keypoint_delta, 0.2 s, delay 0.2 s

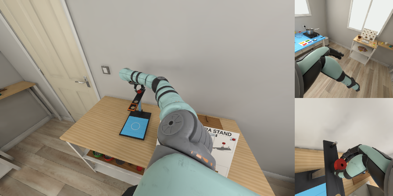R -66 449 687, 0 100 0, 87 0 49, 31, tips 14 17 105, 19 61 106, 3 61 106. L -531 125 -130, -36 65 67, 82 -13 56, 81, tips 13 10 103, 18 -89 104, 3 -89 105. Base. Head -60 37. Camera 727, 0 60 80, 100 0 0

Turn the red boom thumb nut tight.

R501500499526500469473500533t500495500i500505500m500505500 L501500499500499500500500500 B500500500
